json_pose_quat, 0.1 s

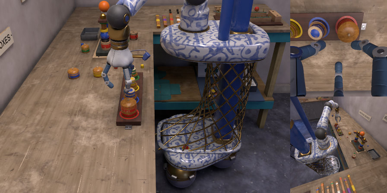R 377 544 968, 2 1 -100, 50 87 2, 58, tips 0 -38 145, 32 19 146, -31 18 145. Base. Camera 252 1452 1517, 4 -83 -55, -100 -3 -2
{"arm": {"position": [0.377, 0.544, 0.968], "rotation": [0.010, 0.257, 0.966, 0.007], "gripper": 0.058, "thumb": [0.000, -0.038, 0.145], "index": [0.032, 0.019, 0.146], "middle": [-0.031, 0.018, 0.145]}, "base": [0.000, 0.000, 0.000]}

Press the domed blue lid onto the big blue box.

{"arm": {"position": [0.411, 0.505, 0.977], "rotation": [0.010, 0.257, 0.966, 0.005], "gripper": 0.062, "thumb": [0.000, -0.041, 0.146], "index": [0.035, 0.021, 0.147], "middle": [-0.035, 0.020, 0.146]}}
